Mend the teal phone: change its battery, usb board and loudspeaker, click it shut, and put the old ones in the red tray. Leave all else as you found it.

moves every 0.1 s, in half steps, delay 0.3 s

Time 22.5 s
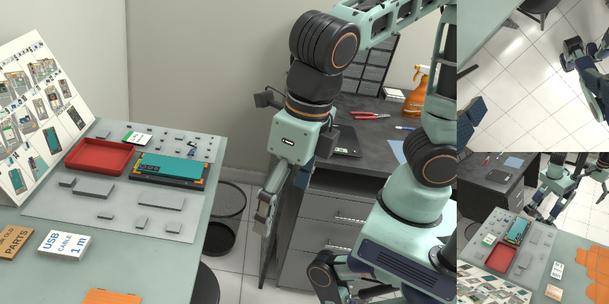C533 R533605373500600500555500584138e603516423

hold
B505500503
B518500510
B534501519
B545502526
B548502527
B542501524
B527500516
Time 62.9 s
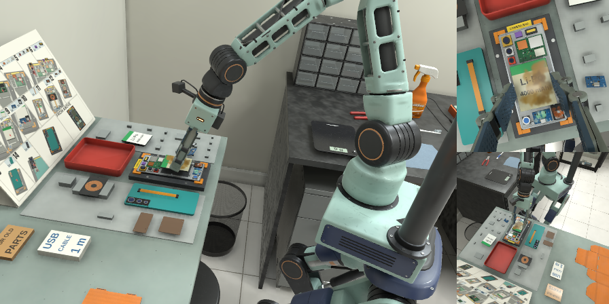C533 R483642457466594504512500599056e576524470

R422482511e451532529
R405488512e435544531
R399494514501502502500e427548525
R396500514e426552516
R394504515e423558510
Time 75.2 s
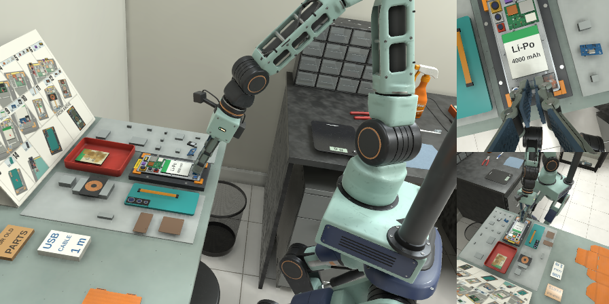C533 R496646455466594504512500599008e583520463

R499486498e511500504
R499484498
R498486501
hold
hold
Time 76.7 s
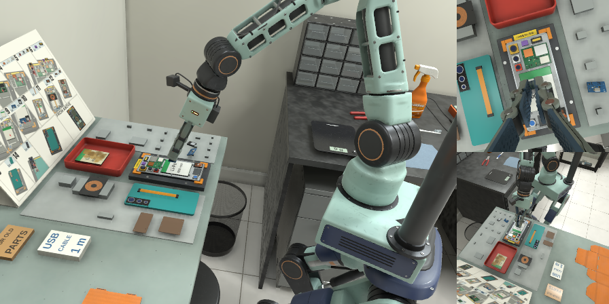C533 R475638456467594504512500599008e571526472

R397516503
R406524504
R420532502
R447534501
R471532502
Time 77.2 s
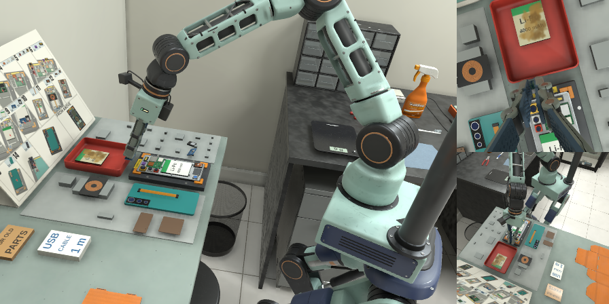C533 R447642457467594504512500599008e549542477

R488522502
R497516500
R499508498
R500504500500500500506
hold
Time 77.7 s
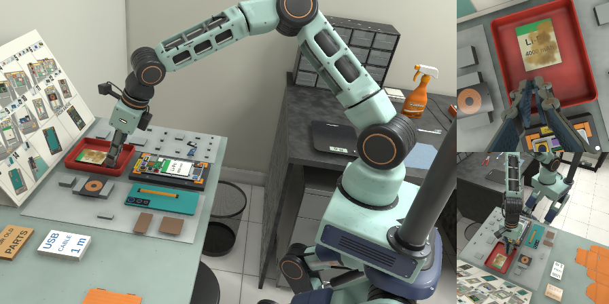C533 R440649458466594504513500599008e541549476

hold
R500502500
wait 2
R500488500
R503474500500500500497
R512466506500502497500
R526468513501504492500e517488509
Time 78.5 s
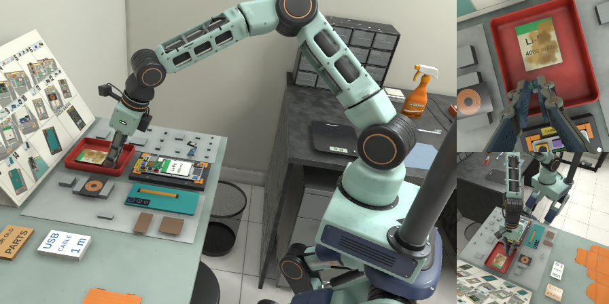C533 R440650458466594504513500599014e541549476

R547472527500508484500
R570474539500510477500
R583482544499512473500
R586490544499512470500
R587498545499512470500
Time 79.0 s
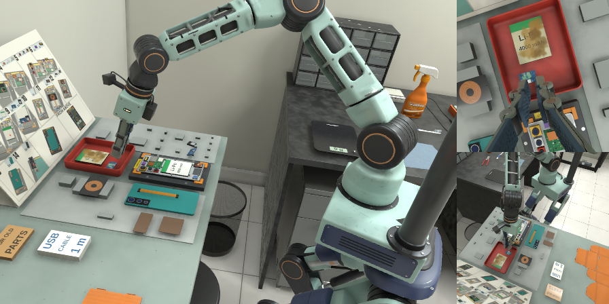C533 R445642461472596506516499599011e545545477

R589502547501512469500
R587508545501512469500e514502517
R585516545499512470500
R571522538498510476500
R552524527499508480500
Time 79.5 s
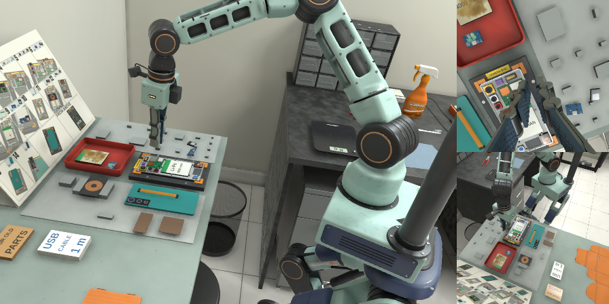C533 R471640474501600507527493596011e553541481

R532524518500506487500
R517522509
R507512502500500497500
hold
R498500501502500499500
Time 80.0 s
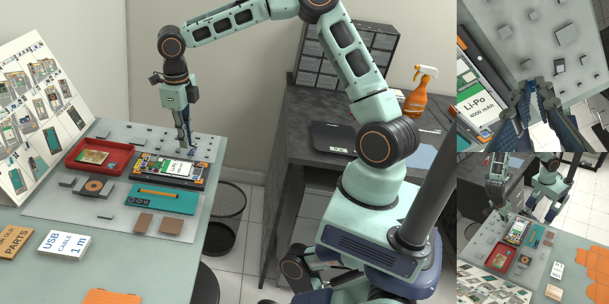C533 R486645482518598505532489594011e554543484

R500500500
hold
hold
hold
R503506500500500503500
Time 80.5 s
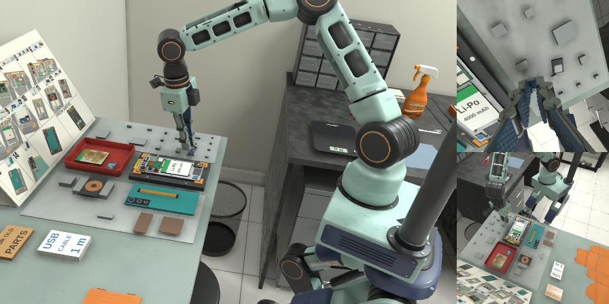C533 R486646482519598506532488594011e554543484

R506512501
R508510501
R504508499
R504506499
hold
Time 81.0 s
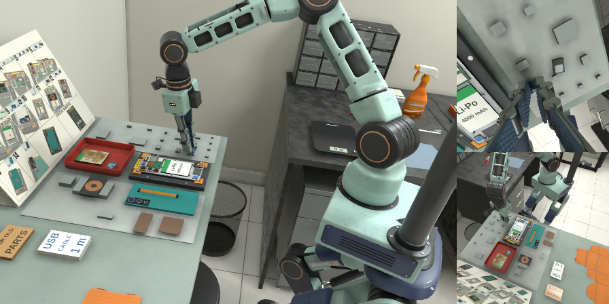C533 R487648482518598506532489594011e554543484

hold
R500500500500500500495
hold
hold
hold
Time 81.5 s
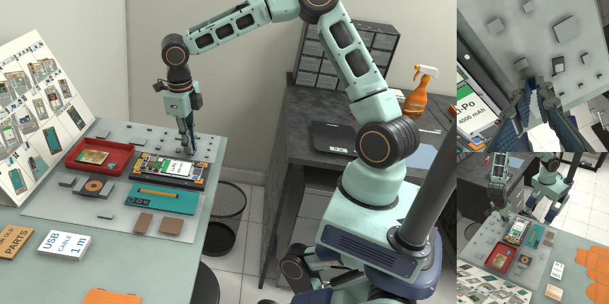C533 R488649482518598506532489594009e555543484

hold
R500498500500500500497
R500494500
R498490501
R500486500
R500484500
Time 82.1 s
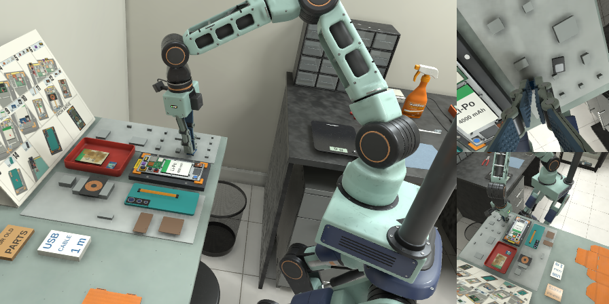C533 R488649482518598506532488594007e555543484

R500484500
R500490500
hold
hold
hold
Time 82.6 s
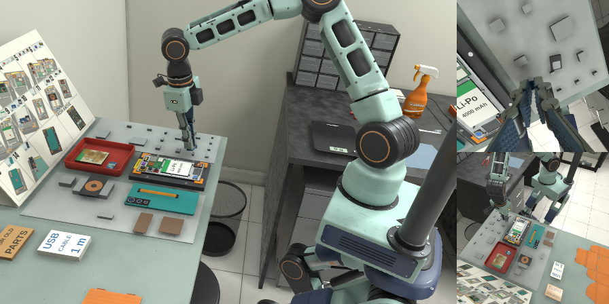C533 R488645482518598506532489594007e556541483

R502492493501498504500
R505484483500494510500e529478495
R511480468499490518500e548462490
R515484455500488526500e564450477
R518490445501486530500
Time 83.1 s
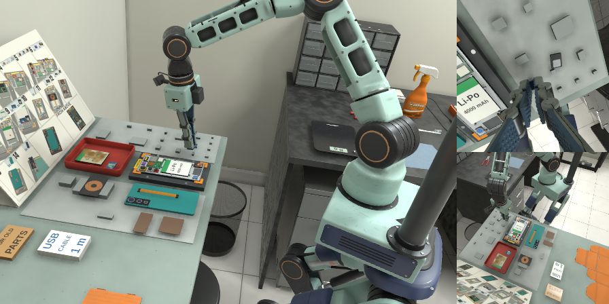C533 R488644480516599506531489594007e557540483

R520496441499484531500
R521500443498482532500
R521502443498484532500
R519506449500486528500
R513510459500488523500
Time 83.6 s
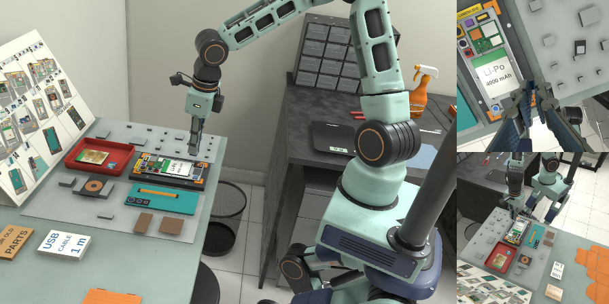C533 R492641467489599507521495598007e573528476

R509514473498492517500
R506514482497494510500
hold
R499502498
hold
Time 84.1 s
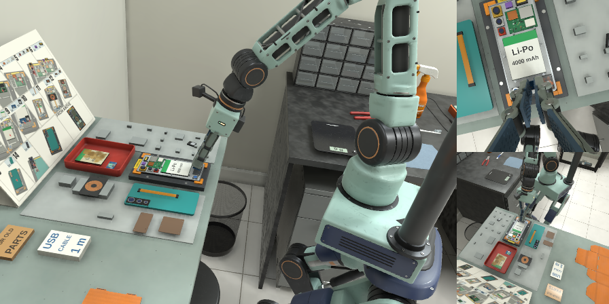C533 R496643456466594504511499599007e585519462

hold
R500508500502500503500
R500514500505500506500
R500512500505500506500
R502506499504500505500
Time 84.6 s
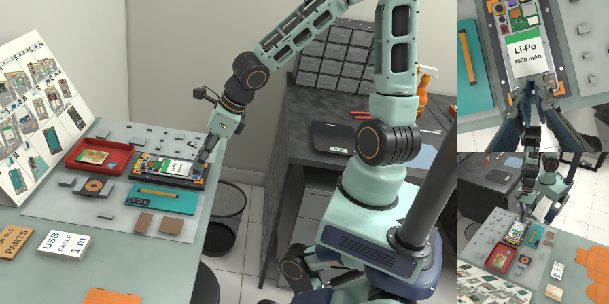C533 R496644456465594504510499600007e584519461

R502504499
R503504498
R503502498500500500500
R503502498
R502504499495500494500
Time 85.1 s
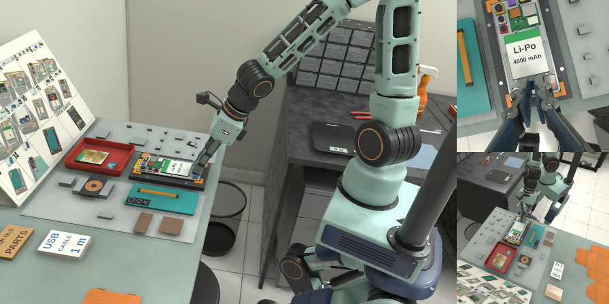C533 R496646455462592507510496599007e584518457

R498502501492500486500
R498502501
R498502501498500497505
R498502501
hold
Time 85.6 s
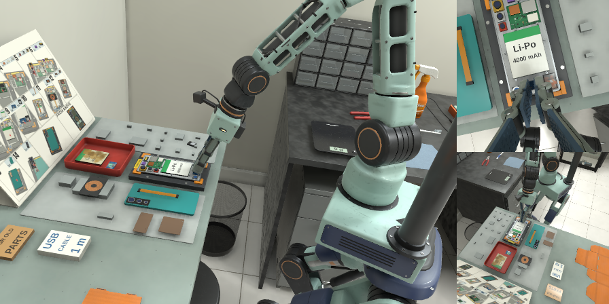C533 R496646455467594504509499600007e583520463

hold
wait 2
R499494498
R498484501500500500511
R498480517500502503500
R499486531
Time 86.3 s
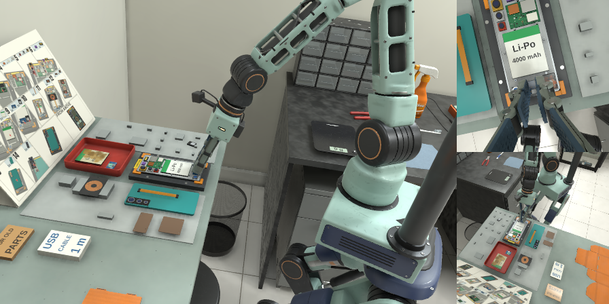C533 R496646455467594504510500600012e582520463

R501496533498502501500
R499502524498502501500
R498504514
hold
hold
